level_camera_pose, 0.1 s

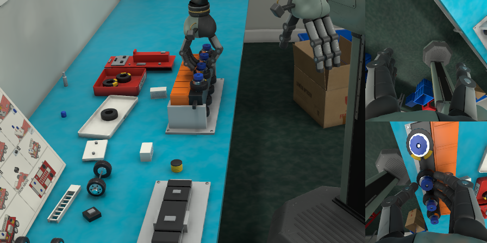R 11 649 1513, 0 100 0, -97 0 24, 33, tips 0 -26 145, 23 24 146, 0 25 147, -23 24 147. L 236 490 1163, 0 100 0, -49 0 87, 126, tips 0 76 145, 23 -74 147, 0 -74 147, -23 -74 147. Base. Camera 808, -3 49 87, 100 7 0
R503662628500600500403500524033t500500500i500500500m500500500r500500500 L559622541500600500451500587126t500500500i500500500m500500500r500500500 B500500500

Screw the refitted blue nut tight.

R503662629500600500403500524025t500505500i500495500m500494500r500495500
